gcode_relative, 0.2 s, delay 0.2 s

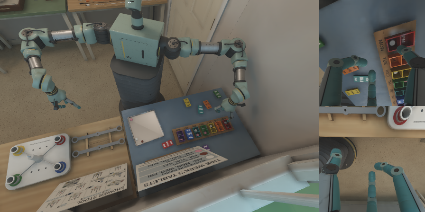R 443 -365 100, 0 0 -100, 1 -100 0, 62, tips 0 -85 146, 13 8 147, -14 8 147. L 220 646 70, 0 0 -100, 74 67 0, 59, tips 0 72 147, 18 -10 133, -18 -10 133. Base. Camera 759 252 959, -47 -4 -88, -22 97 7

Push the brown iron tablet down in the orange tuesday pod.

T1 G91 G1 X0.0 Y0.0 Z0.0 A0.0 B0.0 C0.0 S61.1
T2 G91 G1 X18.5 Y-12.1 Z-4.2 A0.0 B0.0 C0.0 S59.1
